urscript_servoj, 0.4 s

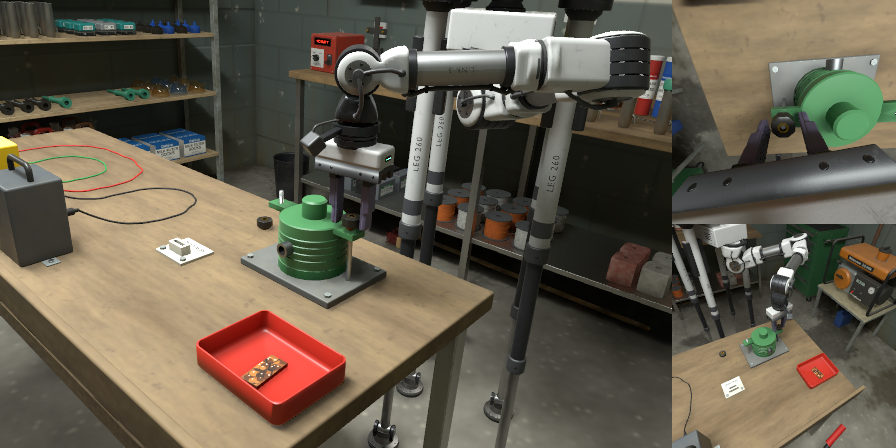R joints -39 109 88 112 71 86 -60, 667 -142 125, 0 1 -100, -21 -98 -1, 41. Torso joints 619. Base. Camera 1417 102 455, -86 -31 -40, -36 93 5
servoj([-0.6858, 1.8983, 1.5282, 1.9503, 1.2479, 1.4973, -1.0491])
rq_move(161)
set_torso([0.619])
set_base([0.000, 0.000, 0.0000])

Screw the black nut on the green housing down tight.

servoj([-0.6869, 1.9083, 1.5325, 1.9493, 1.2424, 1.4889, -1.9806])
set_base([0.000, 0.000, 0.0001])
